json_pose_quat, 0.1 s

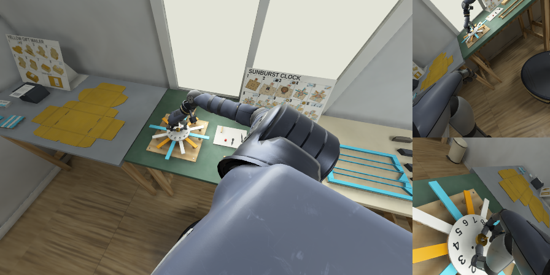R 511 -375 46, 0 -1 -100, 72 70 -1, 11, tips 18 28 106, 18 64 107, 6 45 64, -10 43 58, -22 41 52. L 283 399 232, 0 0 -100, -35 94 0, 96, tips 15 29 113, 21 -122 113, 4 -123 115, -12 -123 111, -29 -118 91. Base. Head -54 55. Camera 92 -58 699, 34 -46 -82, -81 -59 0
{"right": {"position": [0.511, -0.375, 0.046], "rotation": [0.001, -0.389, -0.921, 0.004], "gripper": 0.011, "thumb": [0.018, 0.028, 0.106], "index": [0.018, 0.064, 0.107], "middle": [0.006, 0.045, 0.064], "ring": [-0.010, 0.043, 0.058], "little": [-0.022, 0.041, 0.052]}, "left": {"position": [0.283, 0.399, 0.232], "rotation": [0.001, 0.178, -0.984, 0.001], "gripper": 0.096, "thumb": [0.015, 0.029, 0.113], "index": [0.021, -0.122, 0.113], "middle": [0.004, -0.123, 0.115], "ring": [-0.012, -0.123, 0.111], "little": [-0.029, -0.118, 0.091]}, "base": [0.000, 0.000, 0.000], "head": [-0.939, 0.960]}

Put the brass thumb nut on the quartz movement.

{"right": {"position": [0.511, -0.375, 0.045], "rotation": [0.000, -0.586, -0.810, 0.000], "gripper": 0.000, "thumb": [0.018, 0.031, 0.105], "index": [0.018, 0.060, 0.106], "little": [-0.021, 0.041, 0.052]}, "left": {"position": [0.284, 0.399, 0.232], "middle": [0.004, -0.123, 0.114], "little": [-0.029, -0.120, 0.090]}, "head": [-0.937, 0.959]}
